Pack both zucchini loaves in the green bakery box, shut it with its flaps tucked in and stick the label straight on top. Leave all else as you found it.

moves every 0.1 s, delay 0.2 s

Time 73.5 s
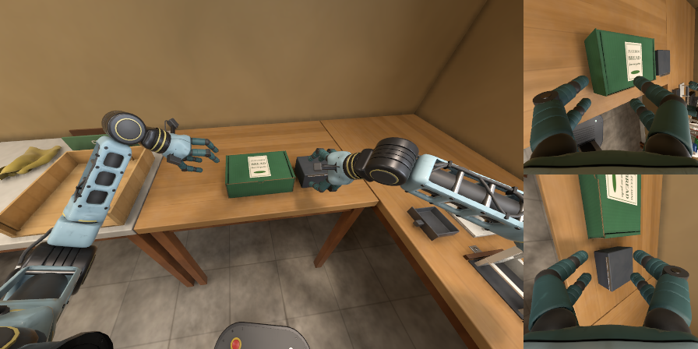C544 R547588346467571563499433574060t519462631i519538631m481538631r481462631e621560262 L452587355554574540582443494059t518538631i519463631m481462631r481538631e400592276 E504545

hold
hold
hold
hold
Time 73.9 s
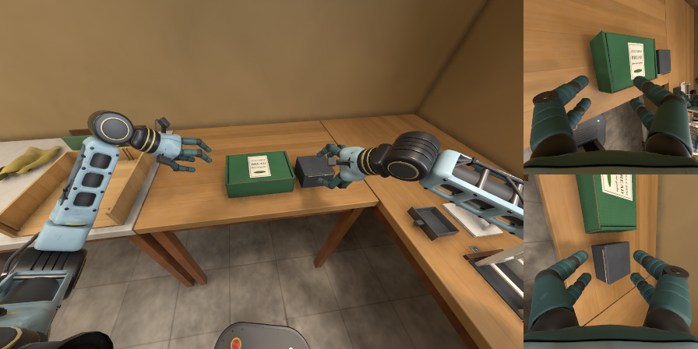C544 R548587346467571563499433575060t519462631i519538631m481538631r481462631e622560259 L451587354554574540582443494059t518538631i519463631m481462631r481538631e399591275 E504545

hold
hold
R501500498
hold
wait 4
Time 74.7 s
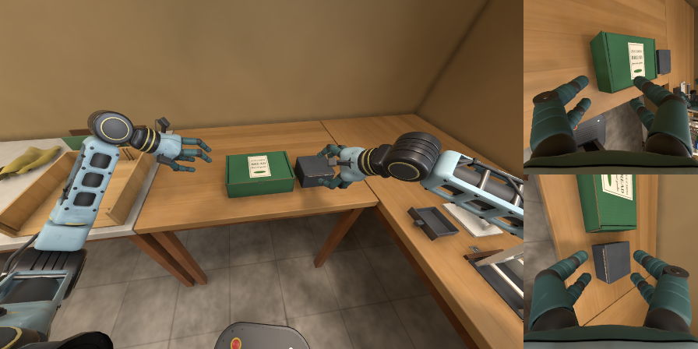C544 R549587346467571563499433575060t519462631i519538631m481538631r481462631e622560259 L451587354554574540582443494059t518538631i519463631m481462631r481538631e399591275 E504545

hold
hold
hold
hold
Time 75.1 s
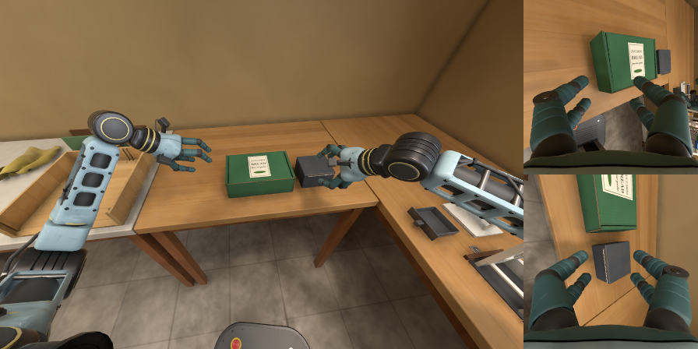C544 R549587346467571563499433575060t519462631i519538631m481538631r481462631e622560259 L451587354554574540582443494059t518538631i519463631m481462631r481538631e399591275 E504545

hold
hold
hold
hold
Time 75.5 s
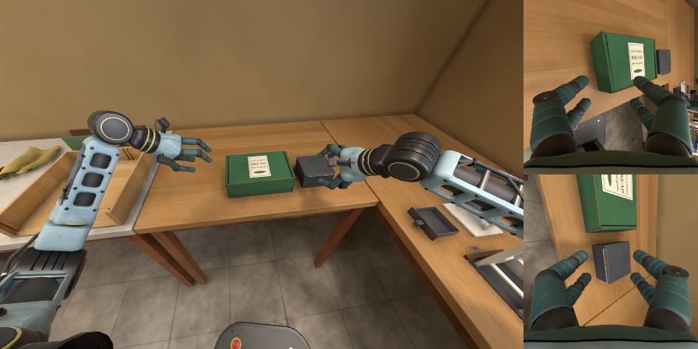C544 R549587346467571563499433575060t519462631i519538631m481538631r481462631e622560259 L451587354554574540582443494059t518538631i519463631m481462631r481538631e399591275 E504545

done
